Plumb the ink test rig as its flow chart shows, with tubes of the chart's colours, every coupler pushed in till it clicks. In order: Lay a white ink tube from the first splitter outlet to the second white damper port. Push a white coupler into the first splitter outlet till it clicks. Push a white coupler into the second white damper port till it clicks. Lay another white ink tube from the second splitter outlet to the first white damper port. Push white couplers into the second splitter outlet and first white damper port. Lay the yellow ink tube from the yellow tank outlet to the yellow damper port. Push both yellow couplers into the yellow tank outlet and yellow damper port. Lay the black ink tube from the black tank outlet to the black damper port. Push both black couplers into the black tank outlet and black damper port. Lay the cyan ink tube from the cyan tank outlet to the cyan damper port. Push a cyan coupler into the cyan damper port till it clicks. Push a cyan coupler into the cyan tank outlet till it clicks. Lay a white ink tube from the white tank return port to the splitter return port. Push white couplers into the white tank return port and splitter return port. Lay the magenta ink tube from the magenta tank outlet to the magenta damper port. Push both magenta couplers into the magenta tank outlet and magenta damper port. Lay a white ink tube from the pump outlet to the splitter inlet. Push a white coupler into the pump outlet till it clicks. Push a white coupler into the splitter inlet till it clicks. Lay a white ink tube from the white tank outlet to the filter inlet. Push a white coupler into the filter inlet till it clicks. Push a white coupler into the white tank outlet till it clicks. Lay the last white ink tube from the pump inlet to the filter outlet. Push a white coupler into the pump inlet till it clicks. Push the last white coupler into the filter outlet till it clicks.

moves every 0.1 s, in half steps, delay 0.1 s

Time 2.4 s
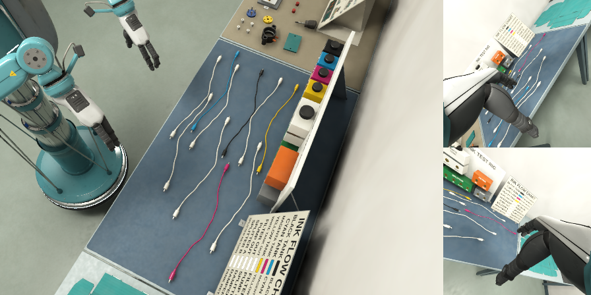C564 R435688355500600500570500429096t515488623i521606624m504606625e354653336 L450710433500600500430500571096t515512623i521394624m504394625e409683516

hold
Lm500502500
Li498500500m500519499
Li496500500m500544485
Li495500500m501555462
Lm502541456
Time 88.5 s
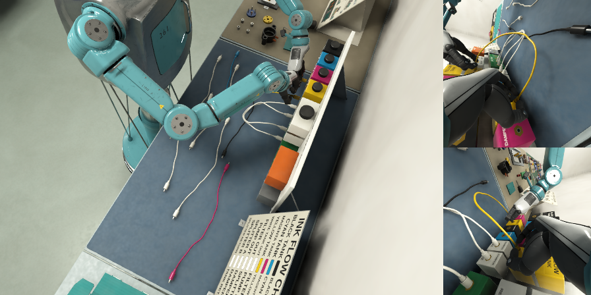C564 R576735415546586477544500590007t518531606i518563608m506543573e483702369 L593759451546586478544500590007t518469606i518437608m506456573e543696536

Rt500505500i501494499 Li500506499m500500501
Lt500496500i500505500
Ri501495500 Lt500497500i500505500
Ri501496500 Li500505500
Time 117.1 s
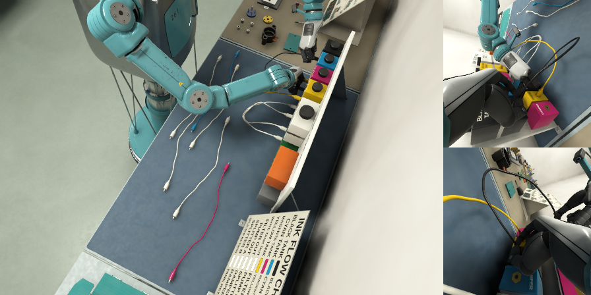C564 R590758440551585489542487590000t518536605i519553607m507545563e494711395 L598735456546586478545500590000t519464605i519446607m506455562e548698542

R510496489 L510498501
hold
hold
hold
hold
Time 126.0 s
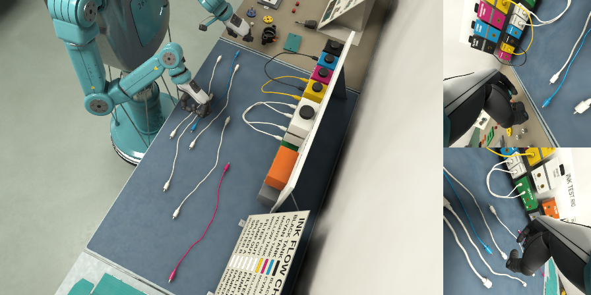C564 R491750402483593466590501457011t517529606i518565608m506544574e415734409 L534750490516593534410500543011t518471607i517434607m506456574e491727551

R500570500 L500570500
R500554502 L500554500
R500530502 L498530500
L500510500
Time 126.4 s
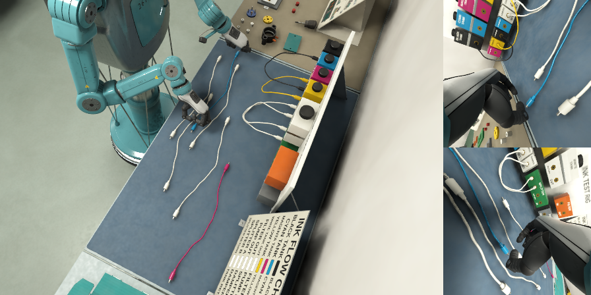C564 R491763402483593466590501457011t517529606i518565608m506544574e409734410 L534763491516593534410500543011t518471607i517434607m506456574e486729554

R500500500
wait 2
R500500500500502500500
R499502496 L500502500
R494514483e488494484 L498512500e503498505
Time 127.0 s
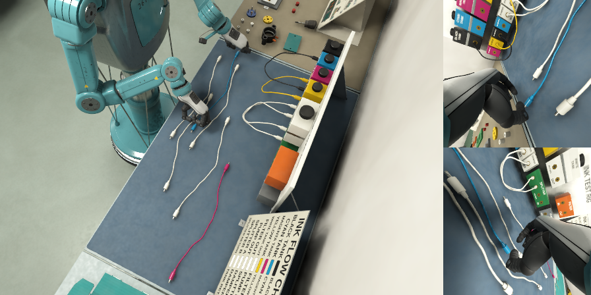C564 R491764402483593466590500457011t517529606i518565608m506544574e408734411 L534764491516593534410500543011t518471607i517434607m506456574e485730555

R488528470 L498522500
R488534470498500500500 L500526500
R492532483 L500526500500500502500
R500522500 L500522500
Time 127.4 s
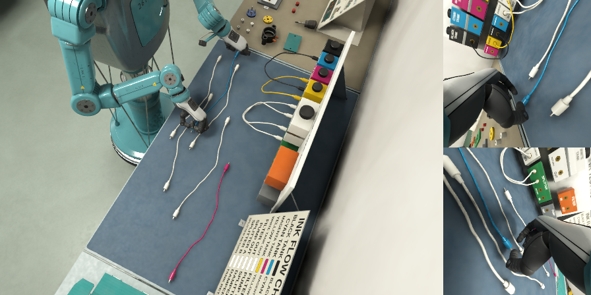C564 R489769397483593466590500457011t517529606i518565608m506544574e405733407 L534768491516593534410500543011t518471607i517434607m506456574e485730555

R506514515 L500518500
R512508526 L500514498
R514502526 L500512500
R509502520 L500508500
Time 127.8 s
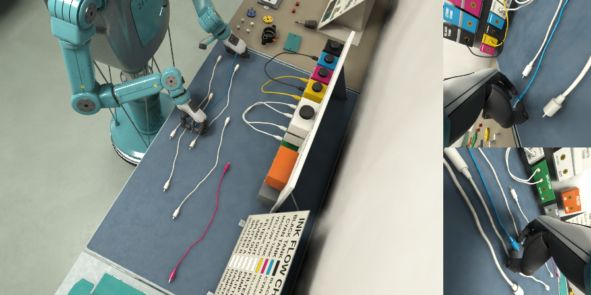C564 R490772399484592466590500457011t517529606i518565608m506544574e405733409 L534772490516593534410499543011t518471607i517434607m506456574e484730555

hold
Rt501500500
hold
Rt501503500i500497500 Lt500497500i500502501
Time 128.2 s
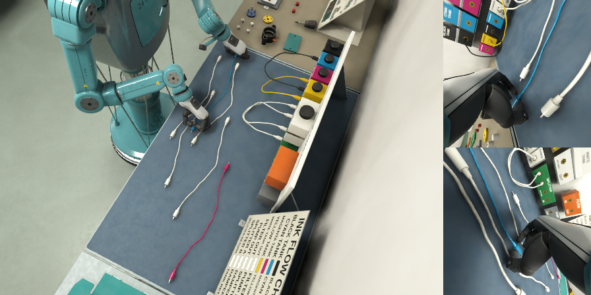C564 R492772402484592466590500457011t517529606i518565608m506544574e407734411 L534773490516593534410499543011t518471607i517435607m506456574e484730555

Rt500505500i500495500 L500504500t500495500i500504501
R500504500 Li501505500
Ri501495500 L498506500500500500500i501505500
Ri500495500 Li501505500
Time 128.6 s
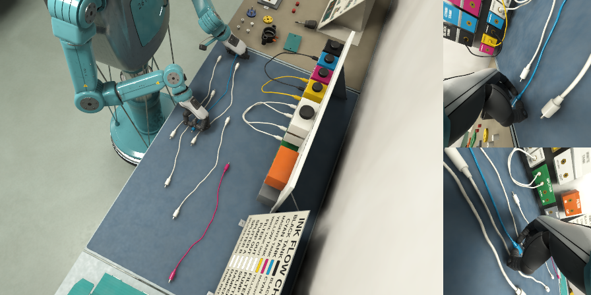C564 R492772402484593466590500457005t517532606i518562608m506544574e407734411 L534773490516593534410500543005t518467607i518438608m506456574e484730555

R498506500t501502500i501495500 Lt500499500i500504501
Rt501500500i500499500 Lt500503500i499500501
Rt501506497i501493497m500500499 Lt501495497i501505497m500500499
R498500500t502514492i503487492m500500497 L500500502t502487493i502511493m500500497
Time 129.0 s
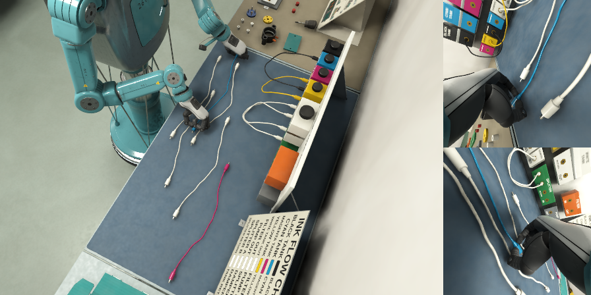C564 R492772402484593466590499457003t517533607i518558608m506544574e407734411 L534773490516593533410500543003t517467607i518441608m506456574e484730555

R498476502500496500500t503519489i504482489 L500476502500506500500t502482490i503516490
R501446506500490500500m500500497 L500446502500512500500t502486492i503514492m500500497
R508430515500478502500t501514493i503485492m500500497 L502430502500520500500t501489494i502512494m500500497
R516430527499470504500t501510495i502489494m500500497 L504428501500530498500t501494497i501508496m500500497
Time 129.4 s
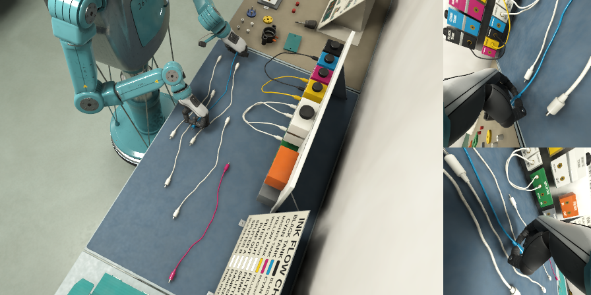C564 R492767402485593465591500460000t518535605i519557607m506544571e407734410 L534767490517593533412500547000t518464605i519442607m506456571e485729557

R520434533499466504500t501507496i502492495m500500497e532494474 L504432501500534498500t500494498i501508497m500500497
R521438535501464504500m500500497 L504436501500536498500m500500497
R519438535501462504500t501509496i502491495m500500497 L504440501502536500500m500500497
R519438535499462504500t501508496i501492495m500500497 L504440501502536500500e538466532
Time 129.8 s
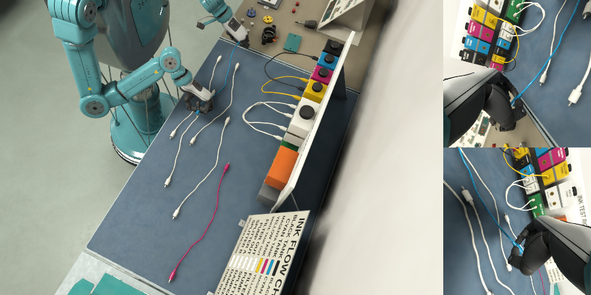C564 R496753408492592462598502483000t518535606i519557608m506544567e413733405 L535753490526593528425501566001t518465606i518443608m507456567e491725563

R521442537499464504500m500500497 L504444503500536498500i502508495m500500497
R523448538501464504500m500501498 L504450503500536498500t501492496
R523454540501464504500 L504458503500536500500t501493497m500499498
R523462540501464504500 L506462501500536500500
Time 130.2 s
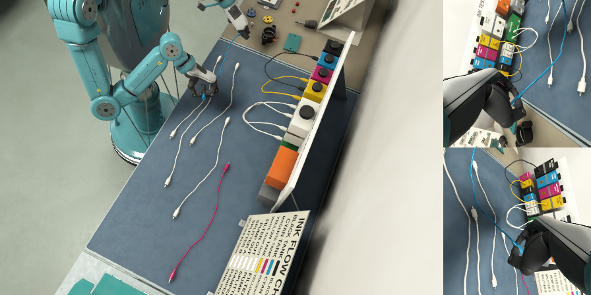C564 R500740416499592461599505510001t518535606i518557608m506544563e423731402 L536741491533592521445501584001t517465606i519443608m507456564e498718569

R524470542499464504500 L506470501500536500500
R526478544500464502500 L506476501500536498500
R528484546502464502500 L506482503500536498500
R528490546501464504500 L506488503500536500500
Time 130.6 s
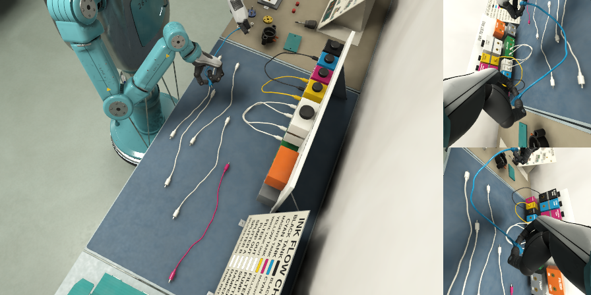C564 R506734425508592462593507536001t518535605i518557608m506545563e433729402 L537734490538592511470501595001t517465606i519443608m507455563e502711576

R529494549501464504500 L506492503500536500500
R531498549501464504500 L508494503500536500500
R531500551502462502500 L506496503500536498500
R529500549500462502500 L506498503500536498500
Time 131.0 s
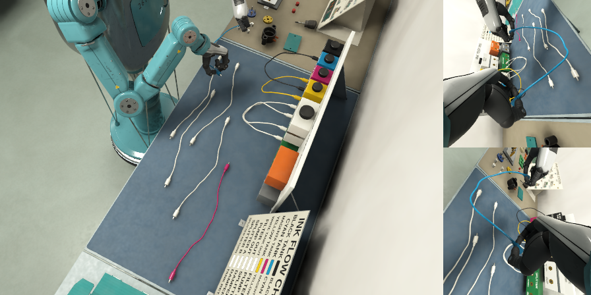C564 R512732436515593465580510559001t518535605i518557608m506545563e441727404 L539732491540591501496501600001t517465606i519443608m507455563e504704581

R529500549500464502500 L506500503500536500500
R529500549501464504500e544474492 L508500503500536500500
R529500549501464504500e546470488 L508502501500536498500
R528500542502468502500t501509496i502491495e542470492 L508502501500534498500
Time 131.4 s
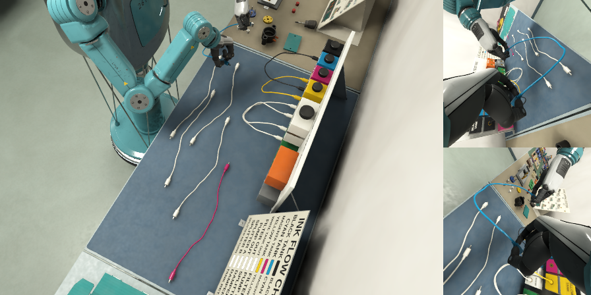C564 R519732447521593470561512579001t518535605i518557608m506545563e450723404 L540732491540591490522501598001t517465606i519443608m507455563e506700584

R521500535502474502500t501508496i502492495e533476495 L506500503500528500500
R515498524502482502500t501509496i502491495e523480495 L504498503498520500500
R507500511t500508496i501492495e510490497
R502500502500498500500 L500500498500502500500
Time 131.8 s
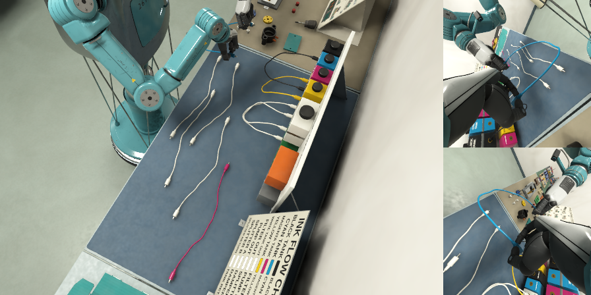C564 R524732454525594475544512589001t518535605i519557608m506545563e457717403 L541732491538591482542501591001t517465606i519443608m507455563e507698584

hold
L500500500
hold
hold
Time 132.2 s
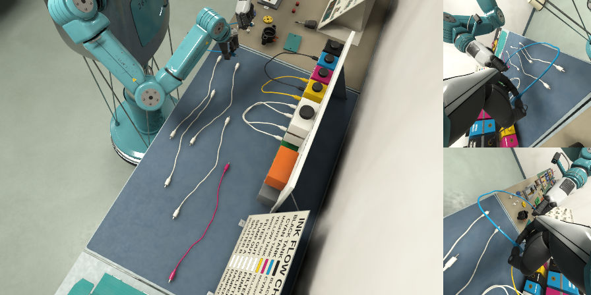C564 R524732455525594475543512589001t517535605i518557608m506545563e458717403 L541732491538591481542501591001t517465606i519443608m507455563e507698584

B505500500
B517499499
B532498498
Lt502494498 B545498498
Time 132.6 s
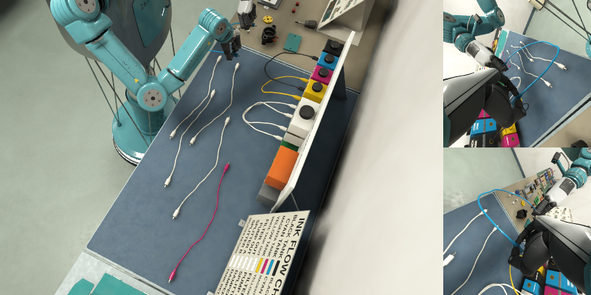C564 R528732453525593475543512589001t517535605i518557608m506545563e460717402 L545731489538591481543501590001t517465606i519443608m507455563e510698583

B550498498
B548498498
B538498498
B523499499
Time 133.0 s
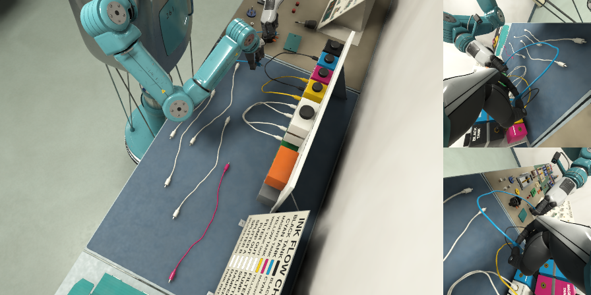C564 R548732444524594475544512589001t517535605i518557608m506545563e479717394 L565732480537591481543501590001t518465606i519443608m507455563e529698574

hold
hold
hold
hold
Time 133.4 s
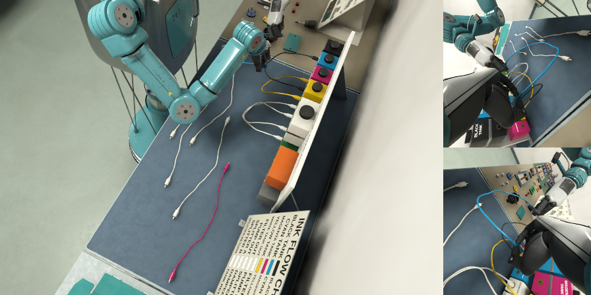C564 R551732443525594475544512589001t517535605i518557608m506545563e484717391 L568732479538591481543501590001t518465606i519443608m507455563e535698572

hold
hold
hold
R521520493 L511500493
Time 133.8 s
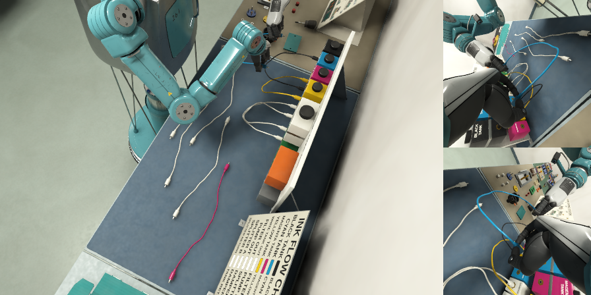C564 R551732443525594475544512589001t517535605i518557608m506545563e484717392 L568732479538591481543501590001t518465606i519443608m507455563e535698572

R544544486 L525502483
R563562481e511486492 L538502475
R570570478t502510495i502490494e519482493 L545502470
R572572474t502512494i502488493 L549502467
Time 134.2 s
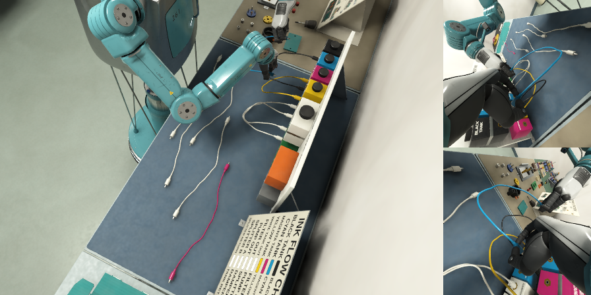C564 R561742439524594475544513589001t517535605i518557608m506545563e485716391 L574732475538591481543501590001t518465606i519443608m507455563e537699568

R572570476502498498500t502514493i503486492 L551504465t500492497i501509494
R568562475t502515492i501485490 L549502469500500498500t500493497i501508494
R564550473t504516491i499484489 L544502472t501491496i502510493
R554534473t504517490i502482487 L534500477t501492497i502509494
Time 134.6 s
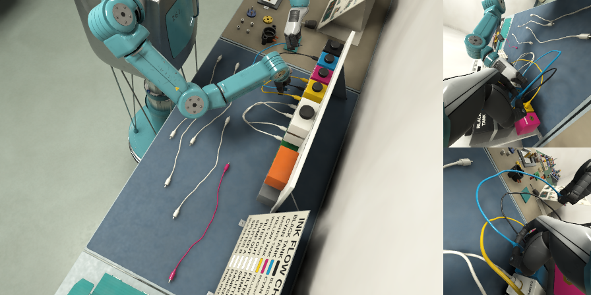C564 R575756434524594476543512589000t516536605i520557608m506545563e490713394 L585733468538591481543501590001t518465606i519443607m507455563e542699558

R546516478 L523500483
R526506490i504483488 L511500492t501494498i501508495
R508500497t503516491i503484489m500500499
Rt503512494i503488492m500501499
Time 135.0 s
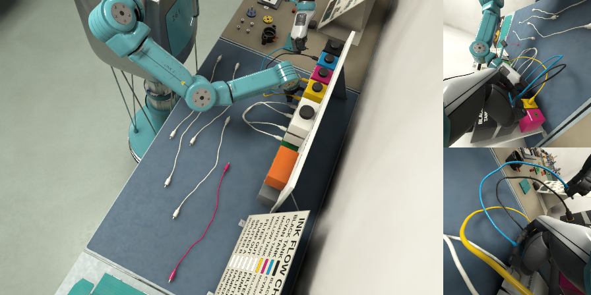C564 R583760431525594476543512590000t517536605i518557608m506545563e496709398 L589733465538591481543500590002t518465606i519443607m507455563e545699552

Rt502508497i502491495m500501498 L500500500
Rt502507497i502492495m500500499
hold
Rt501508496m500500501
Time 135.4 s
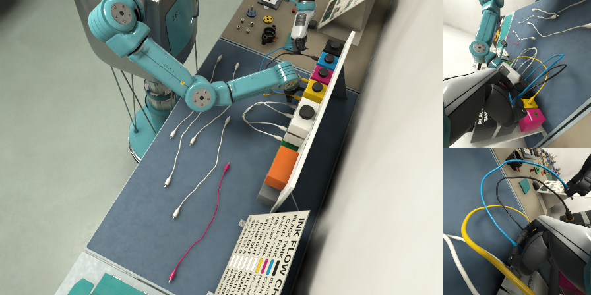C564 R583759430525594476543512589001t519535606i519557608m506545561e496709398 L589733465538590481543500590002t519466606i519443607m507455563e545699552

hold
hold
R506500499
R510500499
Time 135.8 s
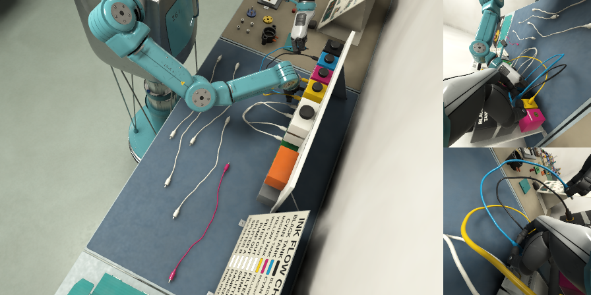C564 R583760430525594476543512589001t519535606i519557608m506546562e496709398 L589733465538590481543500590002t519466606i519443607m507455563e545699552

R510500499
R508500497t500511495i501489494
R511500495t501513494i502487493
R511500495t501515492i503486491
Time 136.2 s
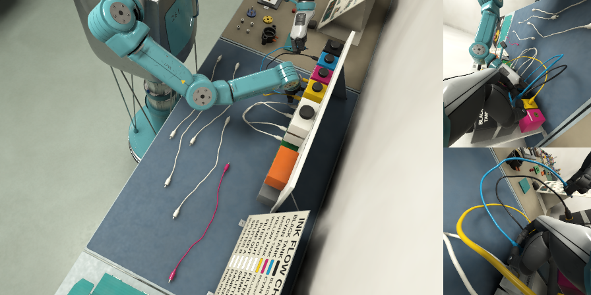C564 R584759430526594476543511590001t518535606i518557608m506546562e497708399 L589733465538590481543500590002t519466606i519443607m507455563e545699552

R506500499i503486491
hold
Rt502517490i504484489
Rt502519489i504483488
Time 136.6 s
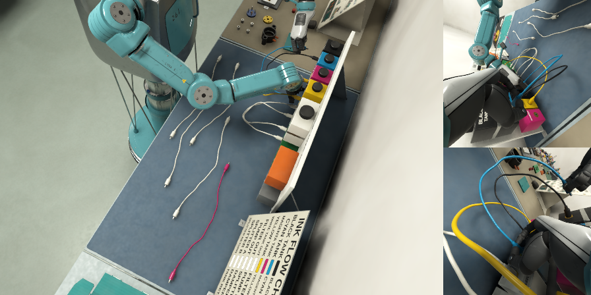C564 R585759430525594476543511590001t518535606i519556608m506546562e497708399 L589733465538590481543500590002t519466606i519443607m507455563e545699552

Ri504482487
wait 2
R507498495
R511496492
R516492488
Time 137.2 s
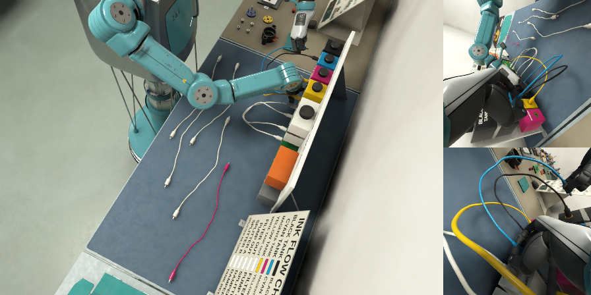C564 R585759430525594476543511590001t518535606i519556608m506546562e497707399 L589733465538590481543500590002t519466606i519443607m507455563e545699552

R520490487
hold
hold
R511494495
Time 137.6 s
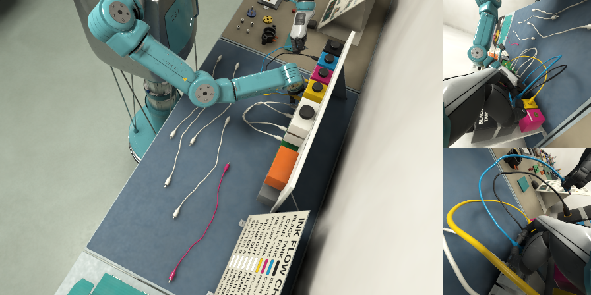C564 R586759429524594476542512590001t519535606i519556608m506546562e499706400 L588733465538590481543500590002t519466606i519443607m507455563e545699552

R506496499
R506496501
hold
hold
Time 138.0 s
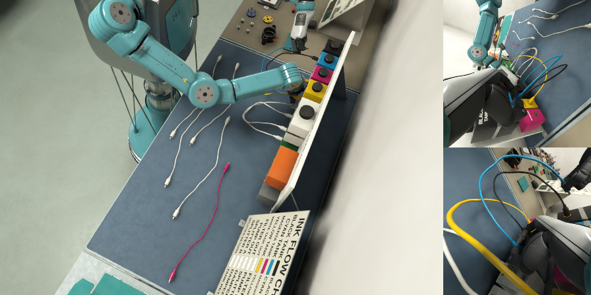C564 R586759429525594476543512590001t519535606i519556608m506546562e498707399 L589733465538590481543500590002t519466606i519443607m507455563e545699552

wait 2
R504498499t501510495i502490494
R504500499498502498500t500499500i500499500
R498502502493500491500i500501500
R491502507489498480500t500499500i499502500
R486502510487498476500t500498500i499502500
R484502512489498478500t500497500i499503500
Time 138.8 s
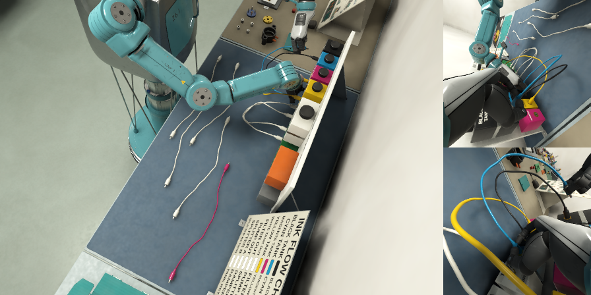C564 R586759429532591473543512589003t518534606i519558609m506546562e495709398 L589733465538590481543500590002t519466606i519443607m507455563e545699552

R489502508492498487500t500495500i500504500
Rt500498500i500505500
Rt500501500
R500502500500500500500i500504500
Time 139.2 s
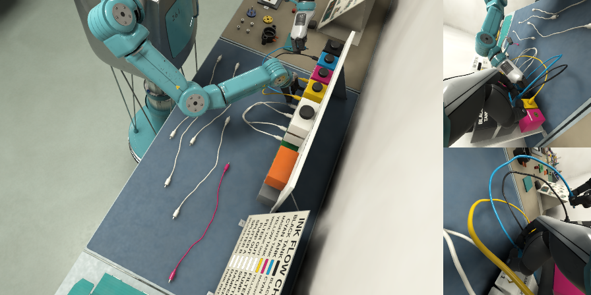C564 R584758431542585468543512589009t518529606i518561608m506546562e491713396 L589733465538590481543500590002t519466606i519443607m507455563e545699552

hold
hold
hold
Rt499505500i500496500m500498512
hold
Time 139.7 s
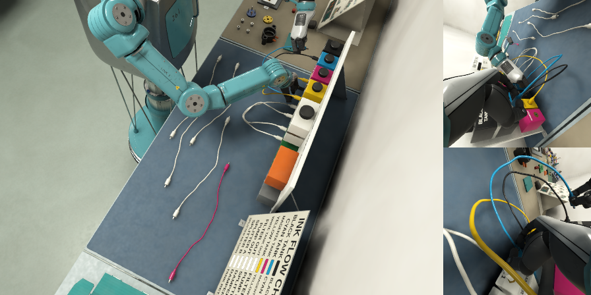C564 R584759431542585468543512589008t519531606i519562608m506546562e490714396 L589733465538590481543500590002t519466606i519443607m507455563e545699552

R500502500i500495500
Rt500497500i500495500
Rt500497500i500495500
Ri500495500
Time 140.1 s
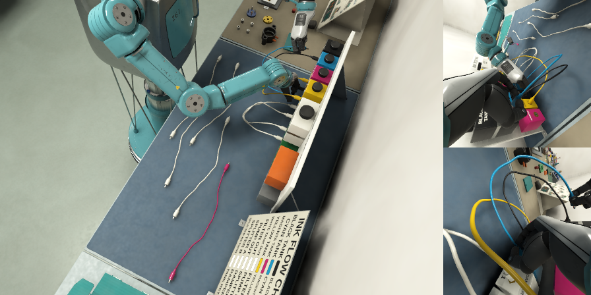C564 R584759431542585468543512589001t518535606i519557608m506543574e490714396 L589733465538590481543500590002t519466606i519443607m507455563e545699552

Ri501495500
Rt500506497i501495497m500500499 Lt499494497i501508494
Rt501513493i502490492m500500497
Rt502518490i503486489
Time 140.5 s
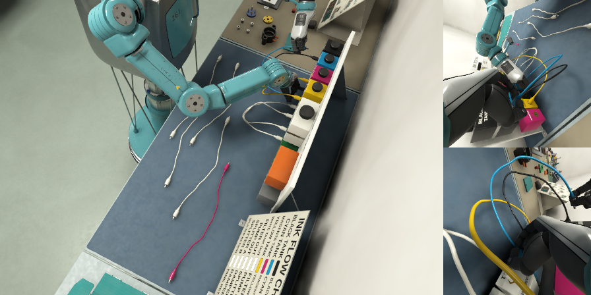C564 R584759431542585468543512589000t518533606i519553608m506543574e490714396 L589733465538590481543500590002t518466606i519443607m507455563e545699552

R502496500t502518490i503485489m500500497
R504494501m500500497
R508492497t502514493i502487492m500500497
R511494492m500500497
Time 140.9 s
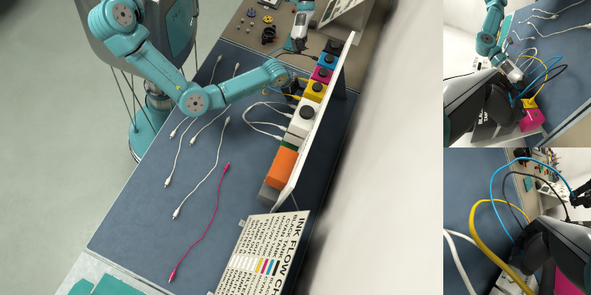C564 R584759431541585468543513589000t518535605i519553607m506544570e491713396 L589733465538590481543500590002t518466606i519443607m507455563e545699552

R514496488t502516492i503485490m500500497
R516498486t501518490i503483488m500500497
R516496486m500500497
Rm500500497
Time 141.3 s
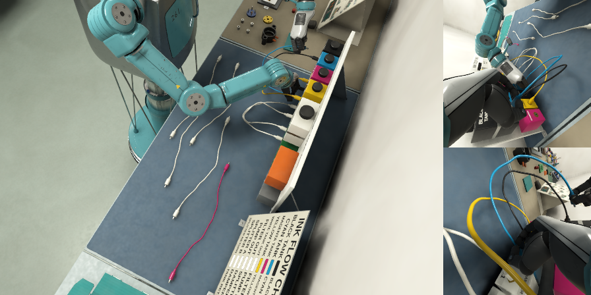C564 R584759430541586468543513589000t519536605i519553608m506544566e491713396 L589733465538590481543500590002t518466606i519443607m507455563e545699552

Rm500501498
hold
hold
R516494484
R521494481
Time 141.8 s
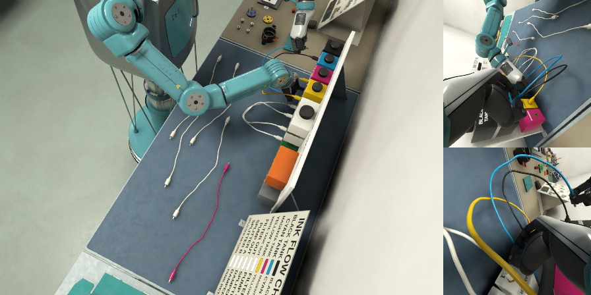C564 R584759430541586468543513590000t519536605i520553608m506544563e491713396 L589733465538590481543500590002t518466606i519443607m507455563e545699552

R523494479
R521496481
R523496477
R526494475
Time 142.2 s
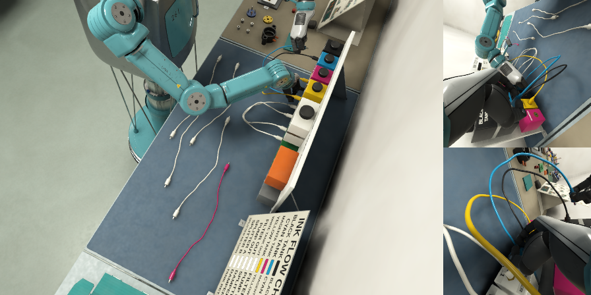C564 R585759430541586469543513590000t519536605i520553608m506544563e492712396 L588733465538590481543500590002t518466606i519443607m507455563e545699552

hold
R523494477
R516496484
R509496491
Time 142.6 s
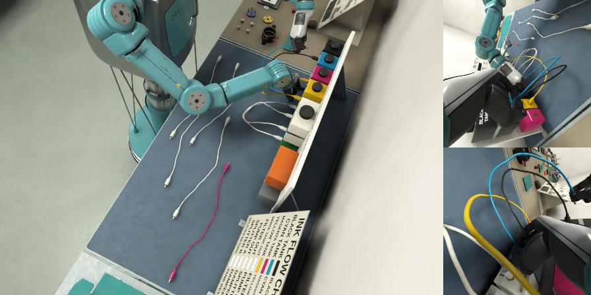C564 R585759430541586469542513590000t519536605i520553607m506544563e492712396 L588733465538590481543500590002t518466606i519443607m507455563e545699552

R507496491
R507496491
hold
hold
hold
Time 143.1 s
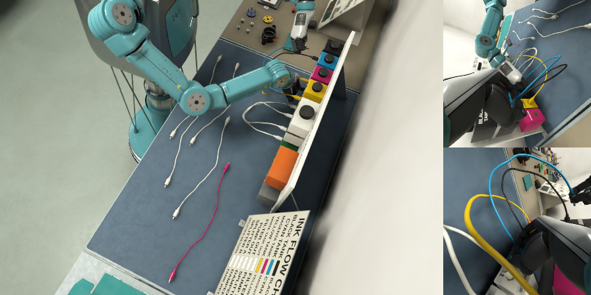C564 R585758430541585468543513589000t519536605i520553608m506544563e492713396 L589733465538590481543500590002t518466606i519443607m507455563e545699552

R512496488t502519489i504481487m500501499
R516498484i504481486
R519498480
R523498477
R526498473
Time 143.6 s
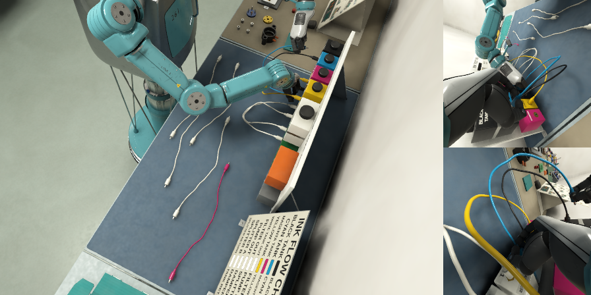C564 R585759430541586469542512590000t519536605i519553607m506545562e492712396 L588733465538590481543500590002t518466606i519443607m507455563e545699552

R529496470
R531496466
R536496463
hold
